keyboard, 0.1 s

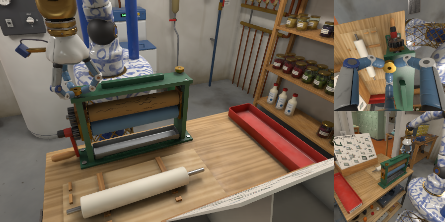R -222 274 496, 0 100 0, 30 0 95, 24, tips 0 -20 131, 18 10 132, -17 10 131. Base. Camera 519, 1 54 84, 100 -2 0

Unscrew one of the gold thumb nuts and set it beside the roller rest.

> e5 thumb 0 -2 1 index 2 2 1 middle -3 2 1
